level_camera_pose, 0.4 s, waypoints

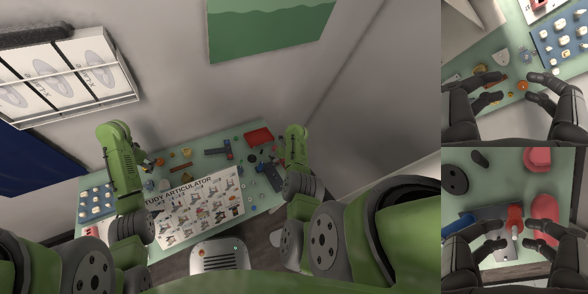R 336 809 449, 0 100 0, 98 0 20, 31, tips 19 -24 131, 18 24 130, -18 20 129, -18 -20 129. L -349 661 333, 0 100 0, -99 0 14, 35, tips 18 25 131, 18 -26 130, -18 -26 130, -18 26 131. Base. Head -7 56. Camera 1678, 0 83 56, 100 0 0
R584702362500600500598500520031t500500500i500500500m500500500r500500500 L413665333500600500401500514035t500500500i500500500m500500500r500500500 B500500500 E500500

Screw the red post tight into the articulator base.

R587702365500600500546500589030m500502501r500498501
